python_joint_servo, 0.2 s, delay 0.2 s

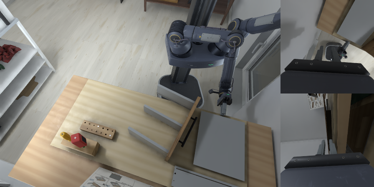R joints -66 102 -31 82 -90 67 76, 545 52 32, 94 -35 0, 0 0 -100, 14. L joints -4 43 2 49 -22 91 6, 601 240 291, 0 0 -100, 0 -100 0, 26. Torso joints 559. Base. Camera 936 -474 988, -51 1 -86, 5 100 -2
right.servo_j([-1.153, 1.773, -0.536, 1.429, -1.569, 1.170, 1.324])
right.gripper.move(0.014)
left.servo_j([-0.074, 0.744, 0.042, 0.847, -0.377, 1.589, 0.101])
left.gripper.move(0.026)
torso.move(0.559)
base.move(0.000, 0.000, 0.000)

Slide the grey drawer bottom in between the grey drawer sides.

right.servo_j([-1.093, 1.782, -0.581, 1.380, -1.603, 1.132, 1.313])
